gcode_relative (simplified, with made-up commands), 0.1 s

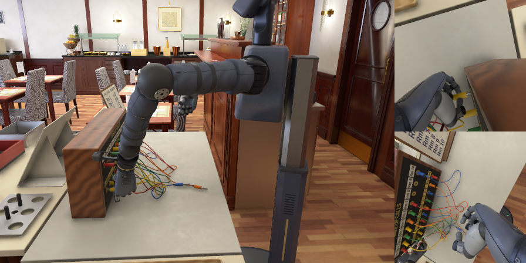R 418 -108 285, 14 90 -41, 25 -43 -87, 11, tips 17 29 106, 17 66 108, 6 43 74, -10 41 66, -21 39 59. L 527 319 76, 59 -54 -59, 33 -51 79, 1, tips 16 -36 105, 19 -57 108, 7 -45 62, -10 -43 55, -22 -42 51. Camera -25 1197 635, 25 -92 -31, -96 -26 1

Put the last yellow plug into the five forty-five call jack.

T1 G91 G1 X0.0 Y0.1 Z0.0 A0.0 B0.0 C0.0 S11.0
T2 G91 G1 X-0.5 Y-0.1 Z1.4 A0.0 B0.0 C0.0 S0.0
